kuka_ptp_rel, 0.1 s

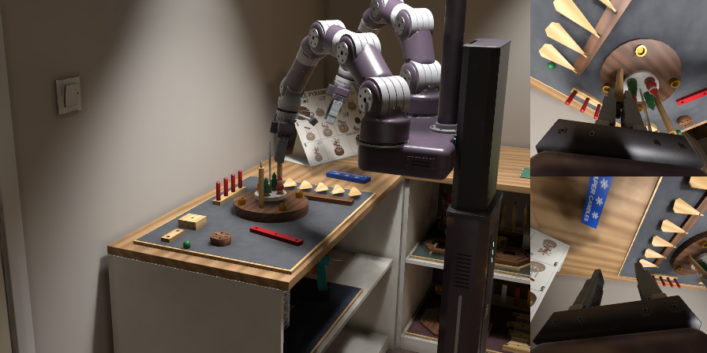R joints 43 20 43 75 31 39 -93, 435 -446 233, 31 15 -94, -44 90 0, 56. L joints -40 51 18 67 -14 41 80, 476 -111 165, 15 9 -99, -50 87 0, 15. Torso joints 769. Base. Camera -409 1840 728, 42 -87 -28, -90 -43 0

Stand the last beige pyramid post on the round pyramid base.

L: PTP_REL {A1 -0.01, A2 0.18, A3 0.13, A4 -0.02, A5 -0.08, A6 -0.28, A7 0.12}
L: GRIP(0.0)
